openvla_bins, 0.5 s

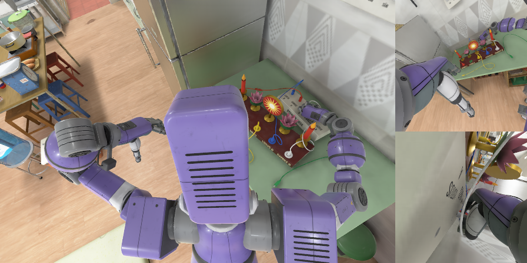R 568 -136 966, 31 -61 73, -94 -12 30, 0, tips 14 36 104, 18 57 108, 7 45 63, -10 43 55. L -143 41 585, 17 49 85, -63 72 -29, 96, tips 15 12 123, 21 -106 124, 4 -106 125, -13 -107 122. Base. Camera 924, -17 -49 -85

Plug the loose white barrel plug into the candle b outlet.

130 129 129 131 113 136 0 128 128 128 128 128 128 128 128 128 128 128 128 128 128 128 128 128 128 255 128 128 128 128 128 128 128 128 128 128 128 128 128 128 128
